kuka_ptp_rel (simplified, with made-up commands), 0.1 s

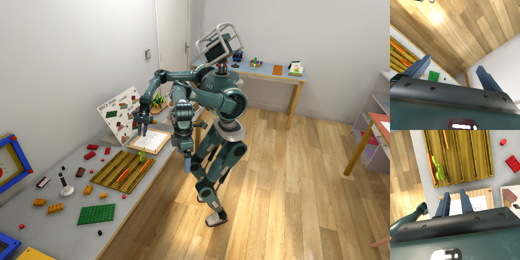R joints 88 22 -98 88 -96 57 12, 529 8 146, 22 35 -91, 83 -56 -1, 24. L joints 112 1 85 79 69 98 97, 390 546 363, 0 0 -100, 0 100 0, 110. Torso joints 395. Base. Camera 545 1190 932, -25 -80 -55, -96 28 3

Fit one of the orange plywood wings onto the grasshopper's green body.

R: PTP_REL {A1 -0.57, A2 -1.33, A3 0.17, A4 -1.75, A5 0.05, A6 -0.38, A7 -0.34}
